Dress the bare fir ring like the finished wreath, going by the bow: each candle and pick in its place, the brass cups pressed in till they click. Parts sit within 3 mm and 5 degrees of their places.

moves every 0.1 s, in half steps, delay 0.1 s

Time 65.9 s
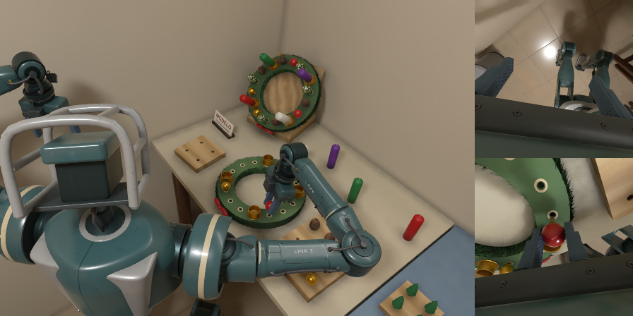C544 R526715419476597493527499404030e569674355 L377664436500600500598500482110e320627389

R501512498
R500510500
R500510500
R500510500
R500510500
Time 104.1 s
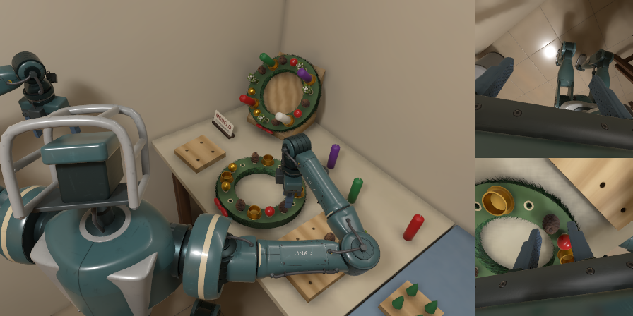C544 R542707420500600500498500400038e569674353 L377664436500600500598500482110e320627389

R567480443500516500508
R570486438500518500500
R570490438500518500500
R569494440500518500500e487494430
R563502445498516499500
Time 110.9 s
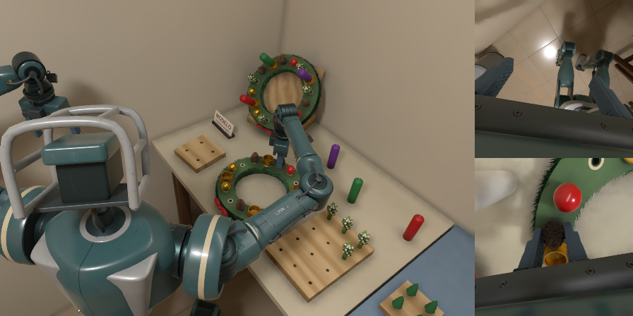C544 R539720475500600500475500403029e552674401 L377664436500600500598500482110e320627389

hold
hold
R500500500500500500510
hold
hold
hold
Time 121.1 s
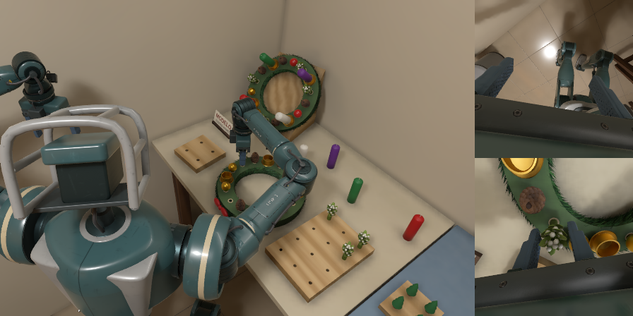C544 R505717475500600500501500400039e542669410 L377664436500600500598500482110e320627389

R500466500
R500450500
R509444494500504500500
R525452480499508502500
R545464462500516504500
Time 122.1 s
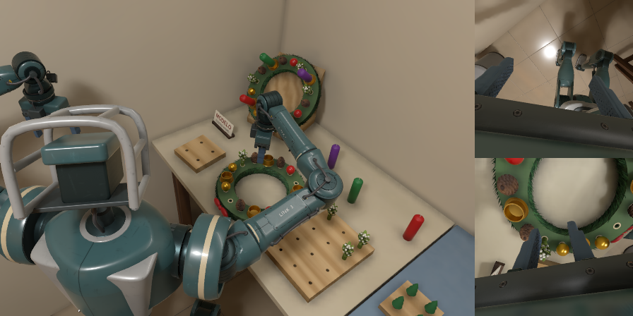C544 R525701459494600503474501404039e559667389 L377664436500600500598500482110e320627389

R571500441502534508500
R569500444503536507500
R569500444503536507500
R569500444503534507500
R573500442505536508500
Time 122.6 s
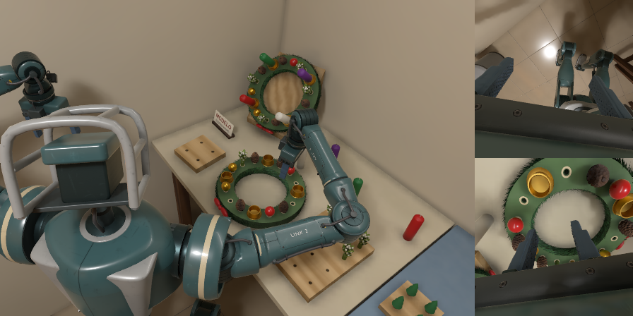C544 R544701443488599509443500418048e568669366 L377664436500600500598500482110e320627389

R573498442506534506500
R577498438506534506500
R580502437506534506500
R575508441504530505500
R564516448503524502500
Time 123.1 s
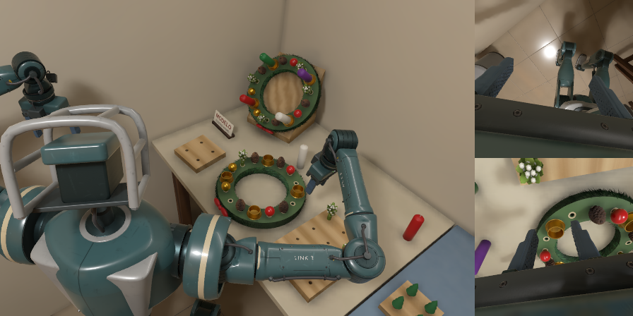C544 R565701427486597518420500440048e569673344 L377664436500600500598500482110e320627389

R548522462503518502500
R526526478502510501500
R511522490
hold
hold
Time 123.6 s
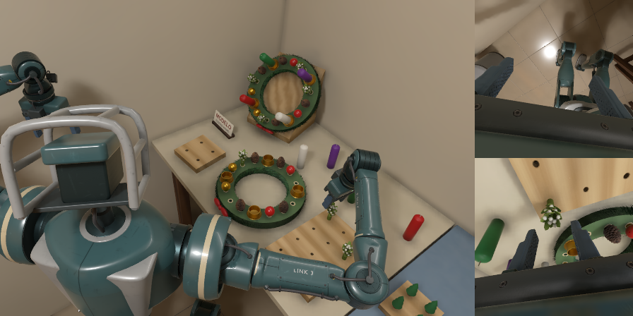C544 R574707420487597521414500449048e568674336 L377664436500600500598500482110e320627389

hold
R501516503
R500532504
R499544502
R500548500
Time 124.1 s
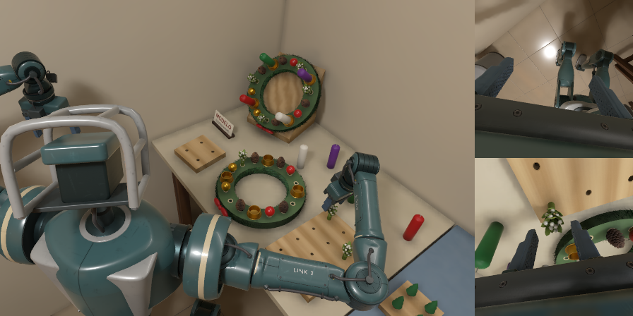C544 R573711420487597521414500449048e567674336 L377664436500600500598500482110e320627389

R501538498
R500522500
R500510500
hold
hold
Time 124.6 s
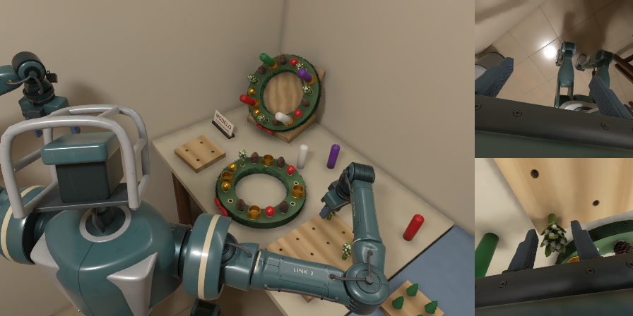C544 R573718420487597521414500449048e567674335 L377664436500600500598500482110e320627389

R500500500500500500480
hold
hold
hold
hold
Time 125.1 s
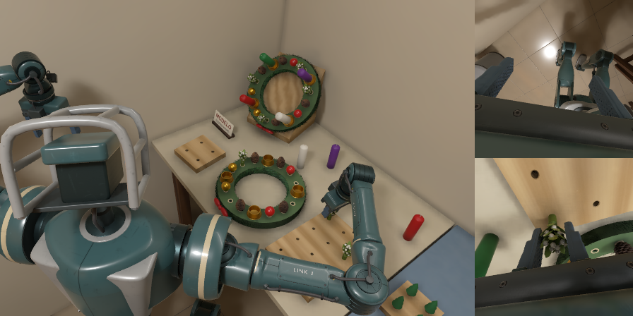C544 R573718420487597521414500449030e567674335 L377664436500600500598500482110e320627389

hold
R500500500500500500497
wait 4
R500490500
R500478500
R500464500
R498454503
R490446515
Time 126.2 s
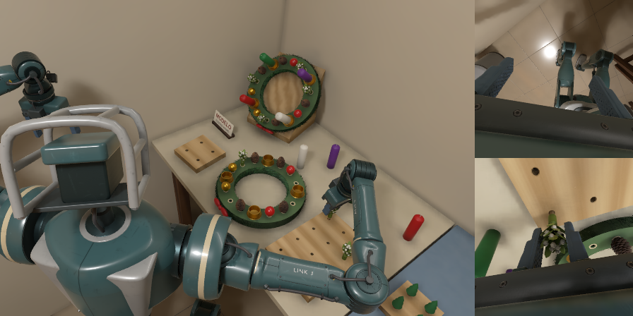C544 R574713420487597521414500449030e567673336 L377664436500600500598500482110e320627389

R481444530
R467456552
R455474571
R448490581e501488577
R446500584e497486576
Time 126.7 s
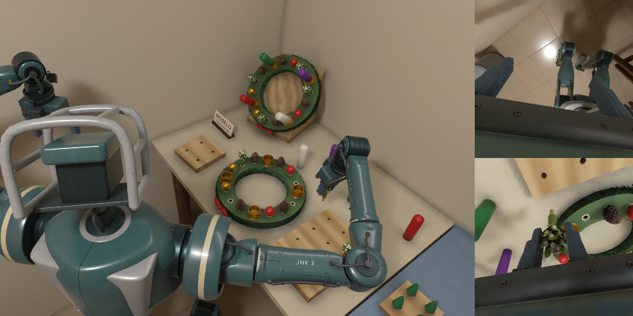C544 R565702433487597521414500449030e569672352 L377664436500600500598500482110e320627389

R446508584501500498500
R450514579
R458524566
R469532549
R483532527
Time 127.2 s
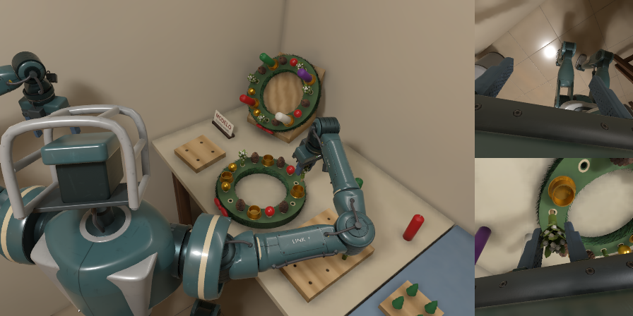C544 R552706453488597521414500449030e567670370 L377664436500600500598500482110e320627389

R494526510
R499516502
hold
R501500498
hold
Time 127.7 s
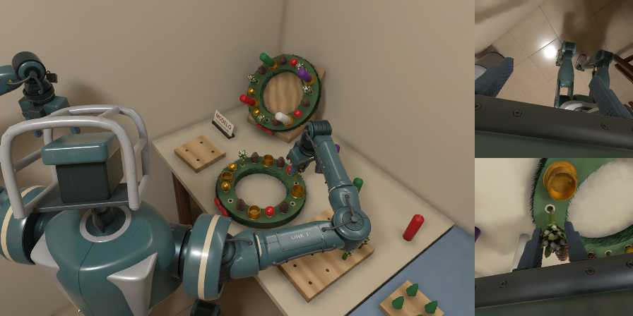C544 R551710456487597521414500449030e567671370 L377664436500600500598500482110e320627389

hold
hold
R502502501
R502504504
R502506504
R501508503
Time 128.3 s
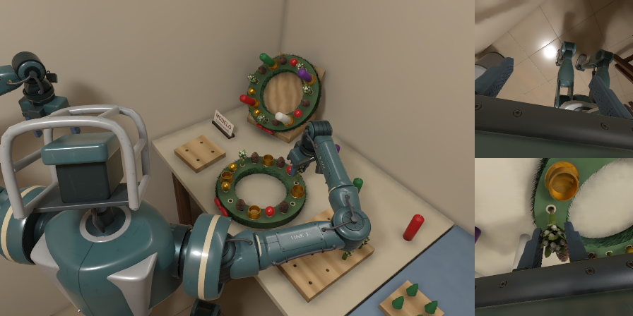C544 R551711456487597521414500449030e567671370 L377664436500600500598500482110e320627389

R502510501
R500510500
R500510500
R500512500
R500512500
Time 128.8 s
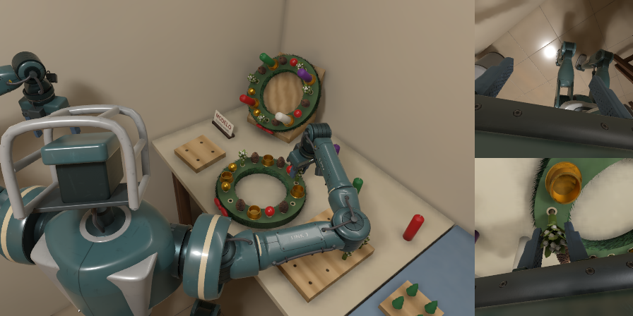C544 R551714456487597521414500449030e567672370 L377664436500600500598500482110e320627389

R500510500
R500510500
R500510500
R500508500
hold
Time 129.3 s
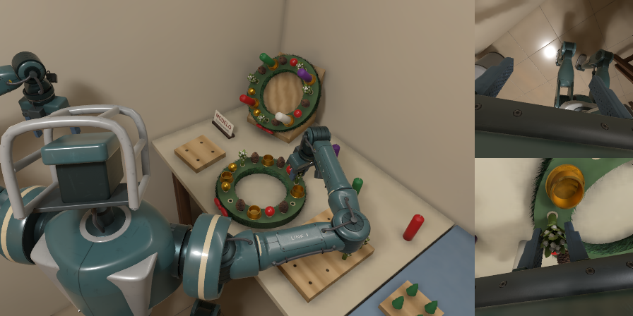C544 R551716456487597522414500449030e567673370 L377664436500600500598500482110e320627389

hold
hold
R500500500500500500509
hold
hold
hold
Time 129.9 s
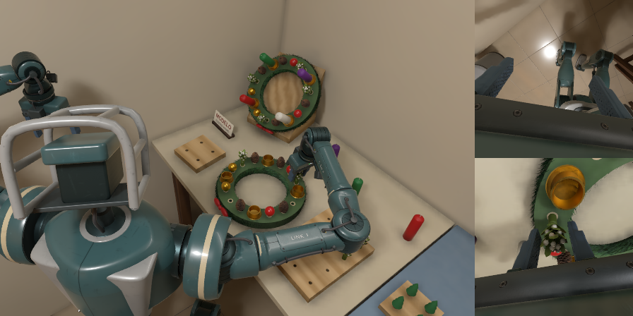C544 R551717456487597522414500449039e567673370 L377664436500600500598500482110e320627389

R500494500
R500482500
R499464502
R499448502
R506442490498504499500
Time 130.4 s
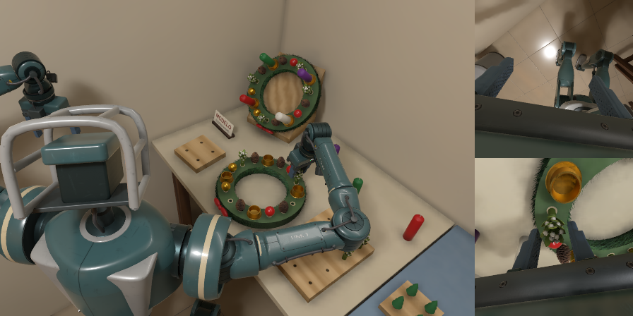C544 R551709456487597522414500449039e567671371 L377664436500600500598500482110e320627389

R519452470497508498500
R536464447497516498500
R550478425494526498500
R559492412490530496508
R560498410489532495500
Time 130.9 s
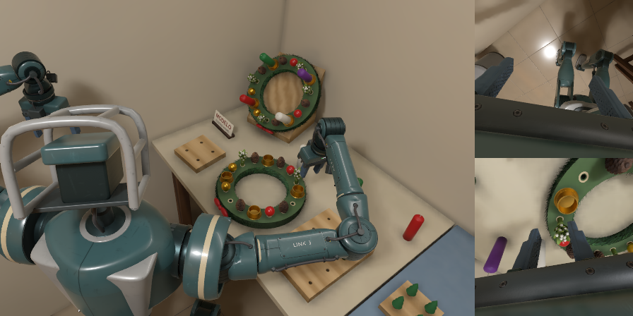C544 R562701441493598519406500465041e569671359 L377664436500600500598500482110e320627389

R559500412488536497500
R558500413487536499500
R556500415488534500500
R558500413488536500500
R558502409488536500500
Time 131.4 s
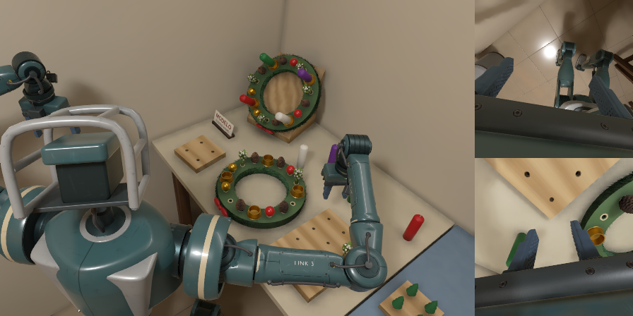C544 R577701417499600509400500498047e568673342 L377664436500600500598500482110e320627389

R558504409488534500500
R555508414488530500500
R547516426490524501500e490514460 Le498500499
R535524444494516501500
R519526470497508501500
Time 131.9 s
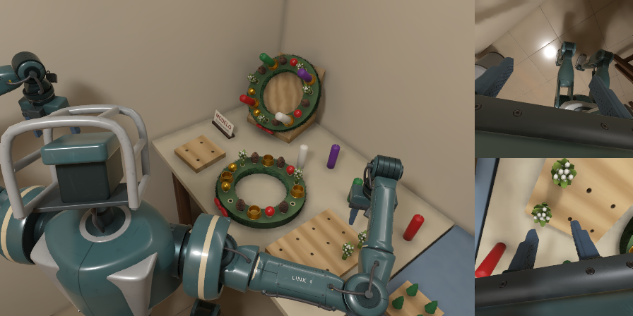C544 R591704396500600501403500523047e566676329 L377664436500600500598500482110e320627389

R508522488
hold
R500502500
hold
hold
R503514499
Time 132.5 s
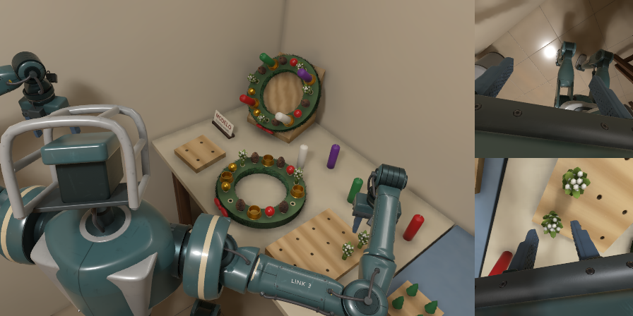C544 R592707394500600500403500524047e565676328 L377664436500600500598500482110e320627389

R504530500500502500500
R503544499
R500546500
R500536500
R500522500
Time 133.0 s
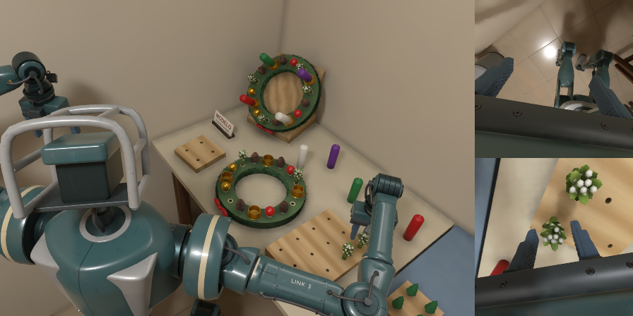C544 R593717394500600500403500525047e565676325 L377664436500600500598500482110e320627389

R500508500
R500502500
hold
R500500500500500500481
hold
hold
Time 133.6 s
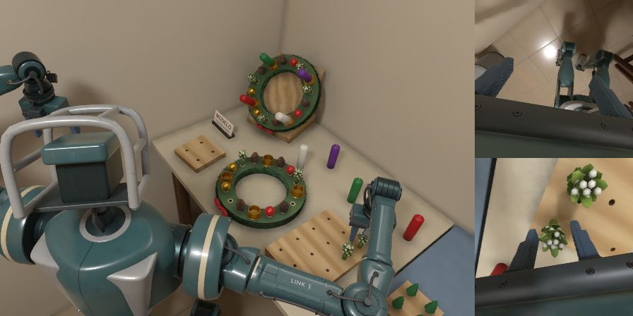C544 R593718394500600500403500525038e564676325 L377664436500600500598500482110e320627389

hold
hold
hold
R500500500500500500496
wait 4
R500490500
R500480500
R500466500
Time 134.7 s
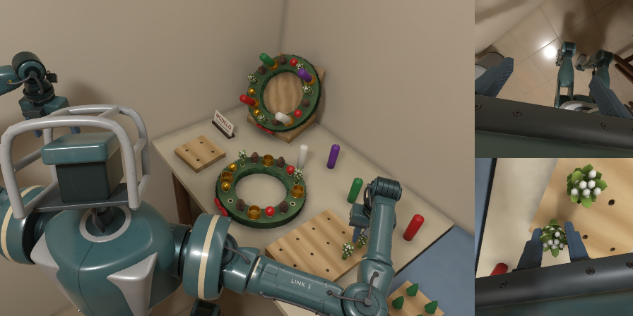C544 R593717394500600500403500525031e565676325 L377664436500600500598500482110e320627389

R498454503
R483452515
R465458530
R443470549
R427482563
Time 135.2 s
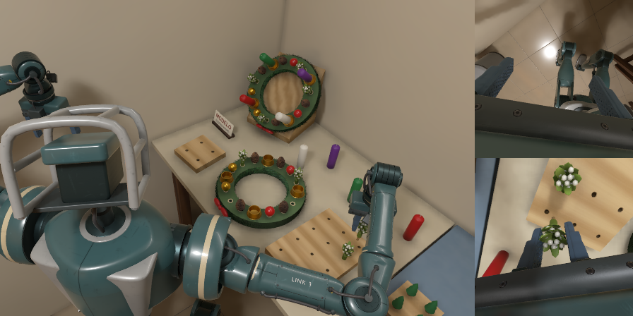C544 R587706399500600500403500525031e566675331 L377664436500600500598500482110e320627389

R418490569
R417496571
R418498569500500500500
R417496571
R418498569
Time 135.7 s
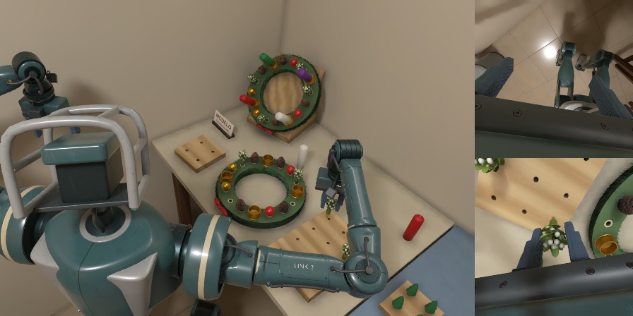C544 R565704417500600500403500525031e569672348 L377664436500600500598500482110e320627389

R422504567e498486570
R432514559e496488559
R448522545e495492544
R469530526
R489528510
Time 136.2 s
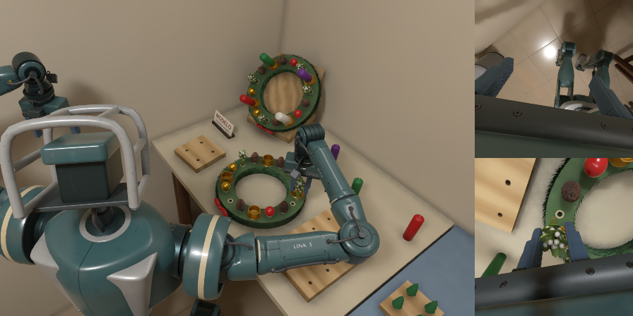C544 R547707432500600500403500525031e568670362 L377664436500600500598500482110e320627389

R499518502
R500506500501500498500
hold
hold
hold
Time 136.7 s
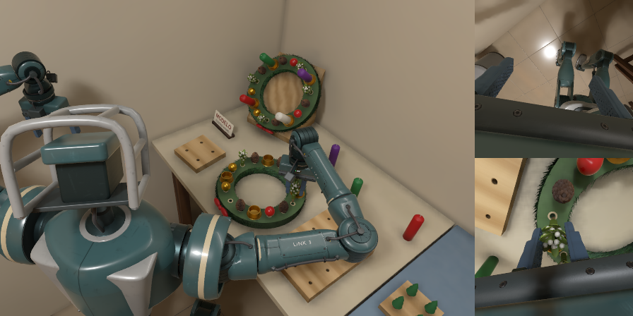C544 R546710433500600500403500525031e568670362 L377664436500600500598500482110e320627389

R503504499
R503508499
R503512499
R500510500
R500510500
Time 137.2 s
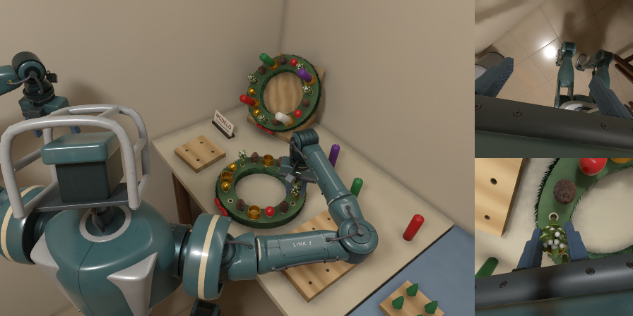C544 R547712433500600500403500525031e568671362 L377664436500600500598500482110e320627389

R500510500
R500510500
R500508500
R500508500
R500510500
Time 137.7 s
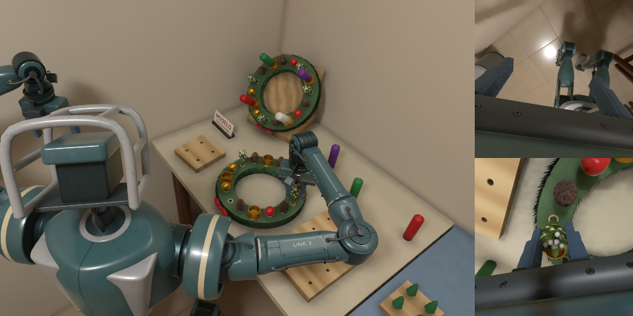C544 R547715433500600500403500525031e568671361 L377664436500600500598500482110e320627389

R500510500
R500510500
hold
hold
hold
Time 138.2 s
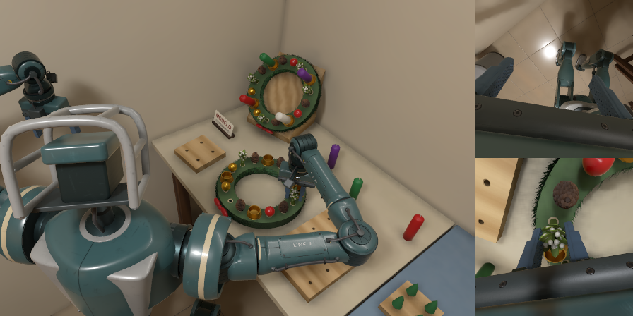C544 R547717433500600500403500525031e569672361 L377664436500600500598500482110e320627389

R500500500500500500510
R500500500500500500508
hold
hold
R500494500
R500482500
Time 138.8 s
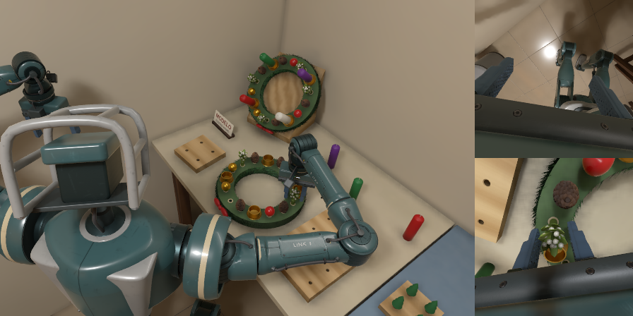C544 R547717433500600500403500525039e569672361 L377664436500600500598500482110e320627389

R500466500
R500452500
R505446492500498500500
R518452476499496502500
R532466454499494502500
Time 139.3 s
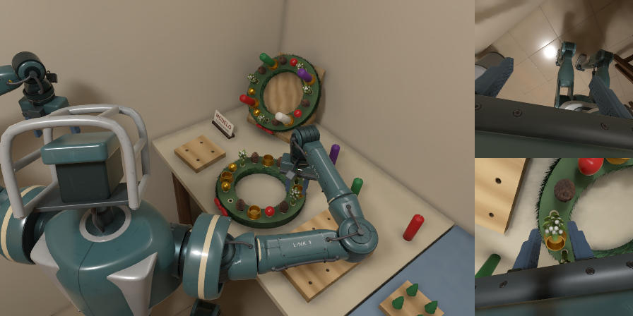C544 R548706431500600500403500524039e569670360 L377664436500600500598500482110e320627389

R546478432500490500500
R553488420500488500509
R556496415500486500500
R556500415500486500500
R556500415499486502500
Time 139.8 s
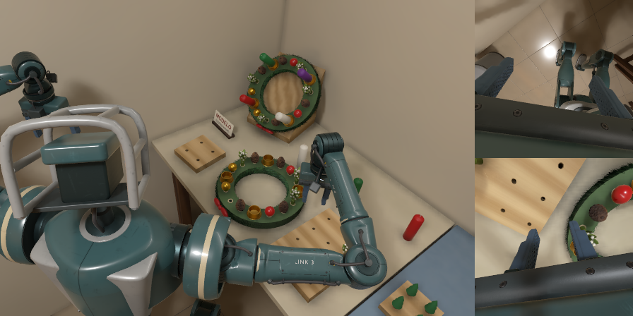C544 R561701412500600501401500514048e568673339 L377664436500600500598500482110e320627390

R556500415499484502500e480520423
R556502415500486500500
R552508422500488500500e477504428
R546516432498490499500e475490434
R531522451498494499500e480484454
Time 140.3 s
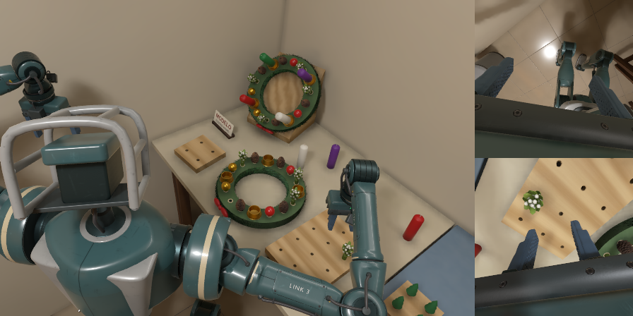C544 R576702390500600501400500501048e562675319 L377664436500600500598500482110e320627389

R516524475e484482469 Le499500502
R506520490500498500500e491482485
R502510497
hold
hold
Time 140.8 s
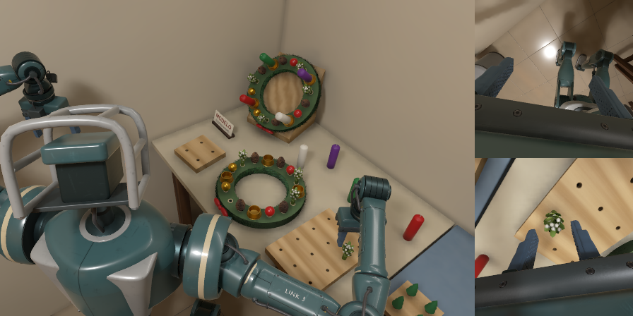C544 R579707384500600500400500499048e559672314 L377664436500600500598500482110e320627390

hold
R499516502e498490499
R499532502e494482491
R500544500
R500546500
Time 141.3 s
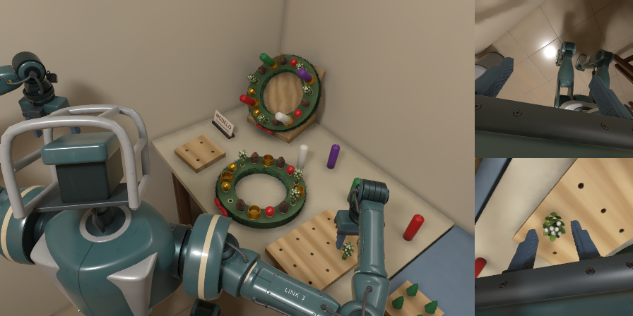C544 R579713385500600500400500499048e559670313 L377664436500600500598500482110e320627390

R500536500
R500522500
R500508500
hold
hold
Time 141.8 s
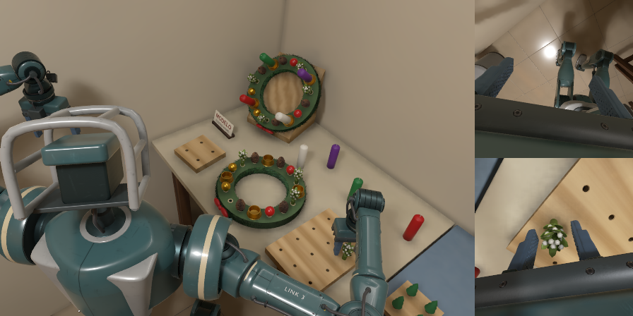C544 R579718385500600500400500499048e558669312 L377664436500600500598500482110e320627390

R500500500500500500480
hold
hold
hold
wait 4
R500490500
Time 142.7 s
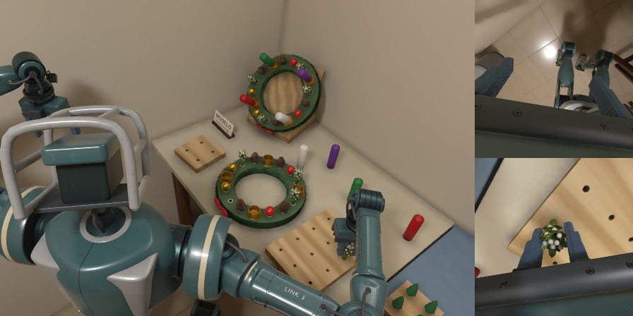C544 R579718385500600500400500499030e558670312 L377664436500600500598500482110e320627390

R500480500
R500466500
R498454503
R481450511
R462450523
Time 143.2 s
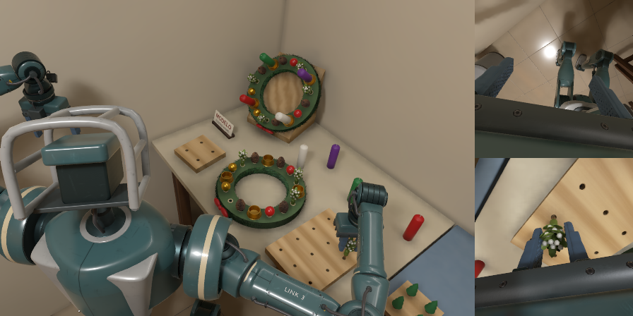C544 R579710385500600500400500499030e559669314 L377664436500600500598500482110e320627390

R440458538e516492531
R422466548e521498544
R415476552
R413478554500500500500
R412480553
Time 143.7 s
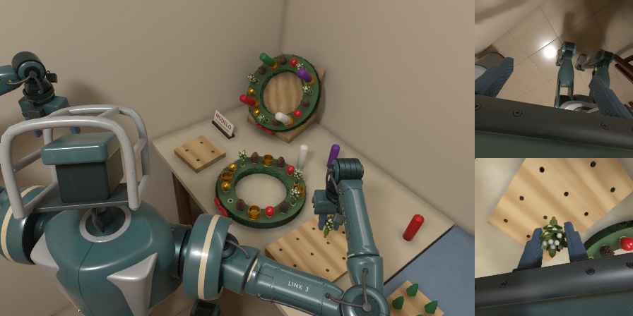C544 R560700396500600500400500499030e565670327 L377664436500600500598500482110e320627390

R412482553500500500500
R412482553
R411480555
R413482554
R412484553
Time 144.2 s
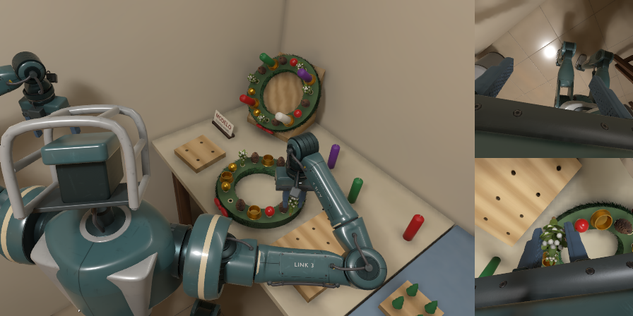C544 R535695411500600500400500499030e569673355 L377664436500600500598500482110e320627390

R411488555e485470597
R411492555e478456590
R412500553e472456584
R412510553e469458578
R416528551e463470576
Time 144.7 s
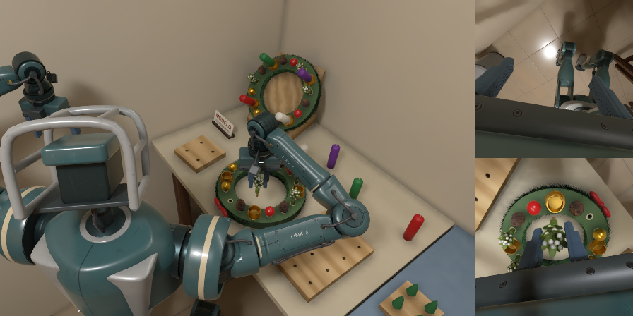C544 R511693425500600499400500499030e563663380 L377664436500600500598500482110e320627390

R426546545503500499500e467494567
R448560533e477512547
R471564519
R487556509
R496538502
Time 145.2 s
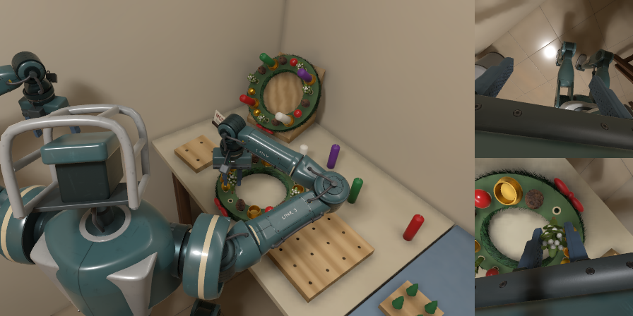C544 R496707434500600500400500499030e557665392 L377664436500600500598500482110e320627390

R499518502
R500506500
hold
hold
hold
R499504497
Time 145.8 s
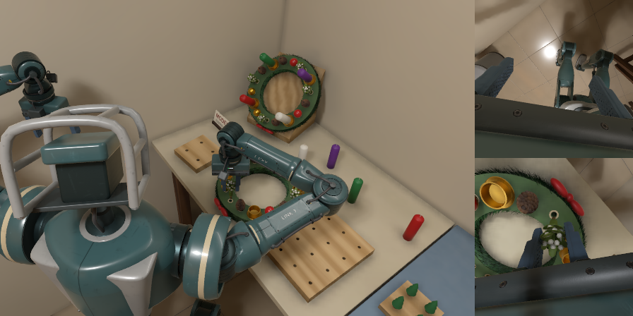C544 R496710434500600500400500499030e558666392 L377664436500600500598500482110e320627390

R498508496
R499510497
R500510500
R500510500
R498510499
